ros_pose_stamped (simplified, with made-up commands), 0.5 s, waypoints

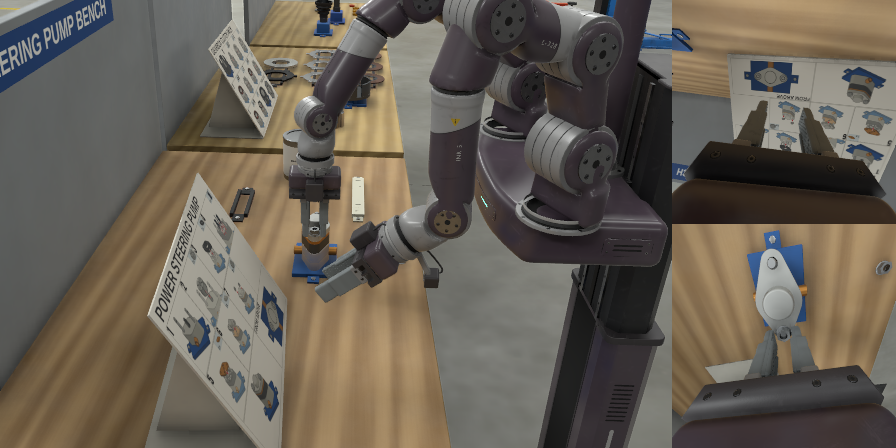R 451 -16 103, 0 0 -100, -100 -4 0, 22. L 414 247 148, 75 -13 -65, 17 99 0, 45. Base. Camera 394 1160 729, 1 -89 -46, -100 -3 2
right_pose: {position: {x: 0.4515, y: -0.0155, z: 0.1028}, orientation: {x: -0.720, y: 0.694, z: 0.000, w: 0.002}}
right_gripper: {position: 0.0223}
left_pose: {position: {x: 0.4135, y: 0.2468, z: 0.1484}, orientation: {x: 0.077, y: 0.905, z: -0.037, w: 0.417}}
left_gripper: {position: 0.0455}
base: {forward: 0.0000, left: 0.0000, turn_left: 0.000}

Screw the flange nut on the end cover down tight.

right_pose: {position: {x: 0.4461, y: -0.0185, z: 0.1031}, orientation: {x: -0.963, y: 0.270, z: 0.000, w: 0.001}}
right_gripper: {position: 0.0003}
left_pose: {position: {x: 0.4133, y: 0.2469, z: 0.1485}, orientation: {x: 0.077, y: 0.905, z: -0.037, w: 0.417}}
base: {forward: 0.0000, left: -0.0001, turn_left: 0.000}
